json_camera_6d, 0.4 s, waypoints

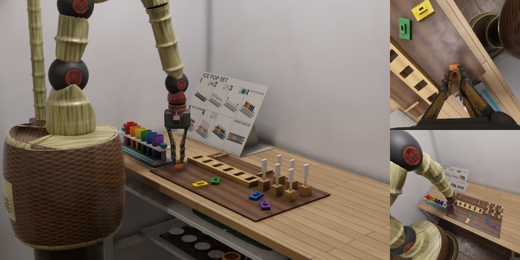R -62 102 2216, 1 96 28, -100 2 -3, 11. Base. Camera 767, 0 -96 -28
{"arm": {"position": [-0.062, 0.102, 2.216], "rotation": [0.038, 0.279, -0.959, -0.999, 0.018, -0.035], "gripper": 0.011}, "base": [0.000, 0.000, 0.000]}

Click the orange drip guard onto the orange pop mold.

{"arm": {"position": [-0.082, 0.033, 2.224], "rotation": [-0.150, 0.279, -0.949, -0.989, -0.031, 0.147], "gripper": 0.006}, "base": [0.000, 0.000, 0.000]}
